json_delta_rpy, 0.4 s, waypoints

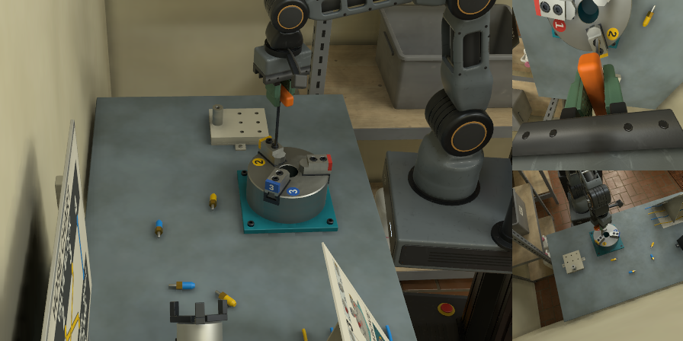R 438 94 246, 0 0 -100, 88 48 0, 17. Base. Camera 469 1470 1162, 0 -78 -63, -100 -4 5

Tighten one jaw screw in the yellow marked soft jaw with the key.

{"arm": {"position": {"x": 0.3, "y": -10.4, "z": -2.0}, "rotation": {"roll": -0.3, "pitch": -0.2, "yaw": 49.9}, "grip": 0.00}, "base": {"forward": 0.1, "left": 0.0, "turn_left": 0.0}}
